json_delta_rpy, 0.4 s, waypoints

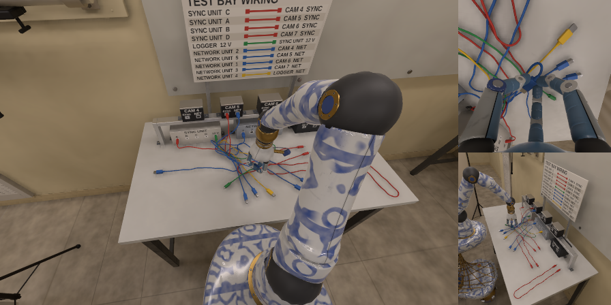R 450 -40 888, 3 3 -100, -69 72 0, 9, tips 0 -16 147, 9 7 144, -5 9 144. Base. Head -8 50. Camera 16 140 1524, 64 -9 -77, -14 -99 0

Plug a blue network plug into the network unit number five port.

{"arm": {"position": {"x": 48.6, "y": -91.6, "z": -6.0}, "rotation": {"roll": 2.5, "pitch": -5.2, "yaw": -16.0}, "grip": 0.00, "thumb": {"thumb_x": 0.0, "thumb_y": 22.0, "thumb_z": -12.0}, "index": {"index_x": -19.0, "index_y": -13.0, "index_z": -14.0}, "middle": {"middle_x": 17.0, "middle_y": -16.0, "middle_z": -14.0}}}
